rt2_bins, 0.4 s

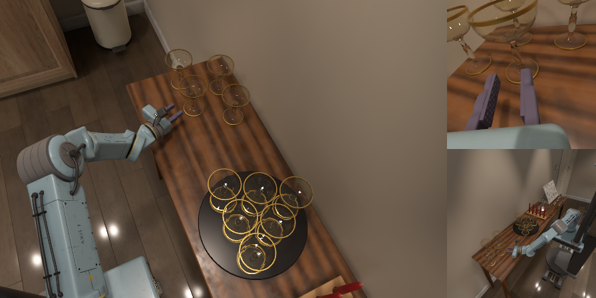R 431 593 67, 92 37 -12, 37 -93 0, 28. Camera 248 -12 980, 25 41 -88, 90 -43 6

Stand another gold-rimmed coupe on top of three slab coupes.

0 130 135 127 128 128 130 155
